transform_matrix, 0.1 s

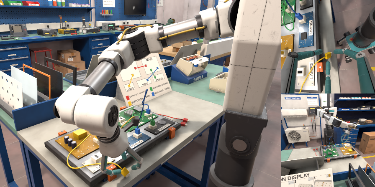R 312 86 905, 4 -49 -87, -56 71 -43, 39, tips 0 -26 200, 22 13 200, -23 13 200. Base. Camera 36 580 1377, 39 -84 -37, -90 -43 2
matrix: -0.827 -0.561 0.045 0.312 -0.506 0.707 -0.494 0.086 0.245 -0.431 -0.868 0.905; gripper: 0.039; thumb: 0.000 -0.026 0.200; index: 0.022 0.013 0.200; middle: -0.023 0.013 0.200
base: 0.000 0.000 0.000

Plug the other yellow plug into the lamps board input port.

matrix: -0.827 -0.560 0.043 0.312 -0.505 0.708 -0.494 0.086 0.247 -0.430 -0.868 0.903; gripper: 0.040; index: 0.023 0.014 0.200; middle: -0.022 0.013 0.200
